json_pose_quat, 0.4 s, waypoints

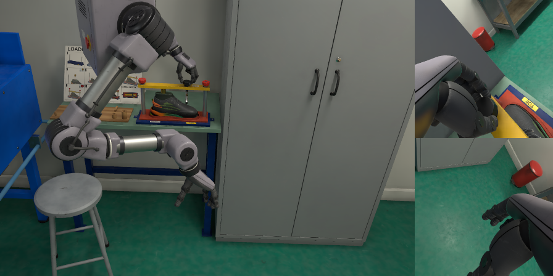R 142 -299 882, -28 -9 -96, 96 6 -29, 96, tips 15 -12 123, 26 105 124, 5 106 125, -16 106 122, -40 102 103. L 419 414 990, -1 1 -100, -75 66 1, 28, tips 16 -26 124, 22 -67 125, 5 -69 125, -12 -43 56, -28 -40 51. Base. Camera -258 -1154 1691, 39 76 -51, 90 -43 4
{"right": {"position": [0.142, -0.299, 0.882], "rotation": [0.075, -0.674, -0.724, 0.130], "gripper": 0.096, "thumb": [0.015, -0.012, 0.123], "index": [0.026, 0.105, 0.124], "middle": [0.005, 0.106, 0.125], "ring": [-0.016, 0.106, 0.122], "little": [-0.040, 0.102, 0.103]}, "left": {"position": [0.419, 0.414, 0.990], "rotation": [0.001, 0.410, -0.912, -0.007], "gripper": 0.028, "thumb": [0.016, -0.026, 0.124], "index": [0.022, -0.067, 0.125], "middle": [0.005, -0.069, 0.125], "ring": [-0.012, -0.043, 0.056], "little": [-0.028, -0.040, 0.051]}, "base": [0.000, 0.000, 0.000]}

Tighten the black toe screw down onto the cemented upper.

{"right": {"position": [0.143, -0.299, 0.883]}, "left": {"position": [0.421, 0.416, 0.990], "rotation": [-0.001, 0.002, -1.000, 0.000], "gripper": 0.013, "thumb": [0.014, -0.043, 0.120], "index": [0.022, -0.060, 0.123], "middle": [0.005, -0.062, 0.122], "ring": [-0.012, -0.043, 0.055], "little": [-0.027, -0.040, 0.051]}}
